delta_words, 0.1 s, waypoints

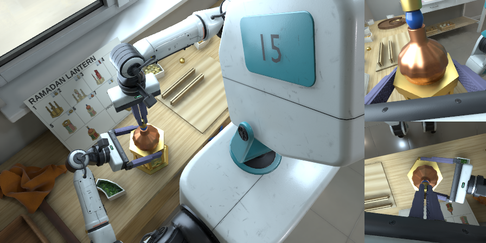R -125 689 413, 0 100 0, -88 -1 -47, 6. L -118 845 417, 78 42 47, 52 0 -85, 119. Base. Camera 978, 0 86 51, 100 0 0

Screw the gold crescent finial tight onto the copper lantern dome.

R left 1 down 1 cw 27 close 6 L down 5 tipaway 0 close 10 B500500500
